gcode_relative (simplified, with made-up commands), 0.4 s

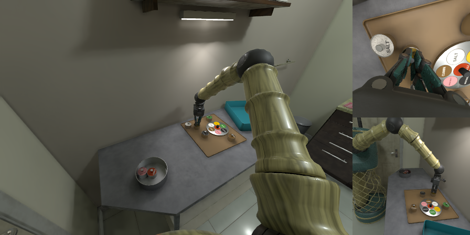R 854 -508 64, 0 1 -100, -41 -91 -1, 9. Base. Camera 132 -33 719, 76 -30 -58, -37 -93 0

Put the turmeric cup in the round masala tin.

G91 G1 X-0.2 Y0.7 Z25.8 A0.0 B0.0 C0.0 S0.0
